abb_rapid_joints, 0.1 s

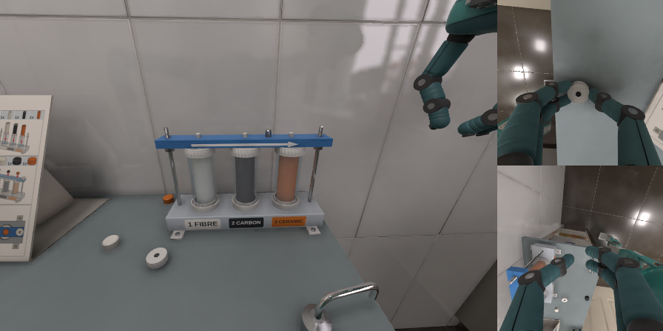R joints 94 80 -73 115 -76 90 44, 401 -262 1044, 0 -1 -100, -98 -21 0, 16, tips 0 -17 145, 12 16 147, -12 16 147. L joints 46 98 -69 117 -96 57 35, 311 443 823, 0 0 -100, 100 2 0, 22, tips 0 19 145, 12 -20 146, -12 -19 146. Torso joints 483. Base. Camera 201 -4 1075, 92 -4 -39, -5 -100 0
T_ROB_R: MoveAbsJ [94.2,80.1,-72.8,115.3,-75.9,89.6,43.8], vmax, fine, tool0;
T_ROB_R: g_MoveTo 16.2;
T_ROB_R: Set_thumb [0.0,-17.5,145.2];
T_ROB_R: Set_index [11.5,16.0,147.1];
T_ROB_R: Set_middle [-11.5,15.7,146.6];
T_ROB_L: MoveAbsJ [46.1,98.3,-69.0,116.8,-95.6,56.8,34.9], vmax, fine, tool0;
T_ROB_L: g_MoveTo 22.2;
T_ROB_L: Set_thumb [0.0,19.4,144.5];
T_ROB_L: Set_index [11.5,-20.4,146.5];
T_ROB_L: Set_middle [-11.5,-19.4,146.0];
Set_torso [483.5];
Set_base [0.0,0.0,0.0];

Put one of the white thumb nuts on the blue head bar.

T_ROB_R: MoveAbsJ [93.7,79.7,-73.1,114.9,-76.0,89.4,43.5], vmax, fine, tool0;
T_ROB_R: g_MoveTo 15.9;
T_ROB_R: Set_thumb [0.0,-17.4,145.5];
T_ROB_R: Set_index [11.5,15.8,147.1];
T_ROB_R: Set_middle [-11.5,15.1,146.4];
T_ROB_L: MoveAbsJ [52.9,95.6,-70.2,117.4,-94.5,62.2,46.9], vmax, fine, tool0;
T_ROB_L: g_MoveTo 7.1;
T_ROB_L: Set_thumb [0.0,2.9,138.2];
T_ROB_L: Set_index [11.5,-5.5,141.8];
T_ROB_L: Set_middle [-11.5,-6.4,141.7];
Set_torso [485.0];
Set_base [-0.1,-0.1,0.0];
